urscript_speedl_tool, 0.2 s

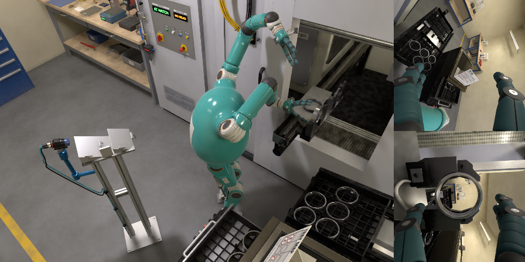R 557 1294 1360, 85 1 -53, 1 -100 0, 126, tips 0 -75 145, 12 74 147, -12 74 147. L 395 835 1268, 36 45 -82, -22 -81 -54, 126, tips 0 75 145, 12 -74 147, -12 -74 147. Base. Camera 2363, -6 72 70, 100 9 0

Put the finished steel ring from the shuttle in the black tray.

speedl(in_tool([-0.002, -0.009, 0.130, -0.04, 0.01, 0.00]), a=5) # right
rq_move(0) # right
set_thumb([0.000, 0.000, 0.000]) # right
set_index([0.000, 0.000, 0.000]) # right
set_middle([0.000, 0.000, 0.000]) # right
speedl(in_tool([0.000, 0.000, 0.000, 0.00, 0.00, 0.00]), a=5) # left
rq_move(0) # left
set_thumb([0.000, 0.000, 0.000]) # left
set_index([0.000, 0.000, 0.000]) # left
set_middle([0.000, 0.000, 0.000]) # left
set_base([0.000, 0.000, 0.00])
